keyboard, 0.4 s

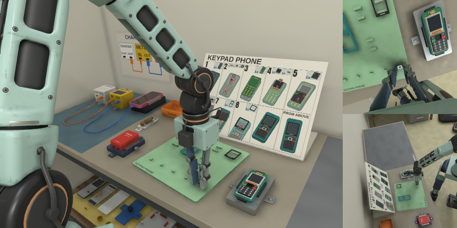R 32 460 543, -1 100 0, 71 0 -70, 21. Camera 493, -4 43 90, 100 9 0

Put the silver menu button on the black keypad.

> r2 s1 x10
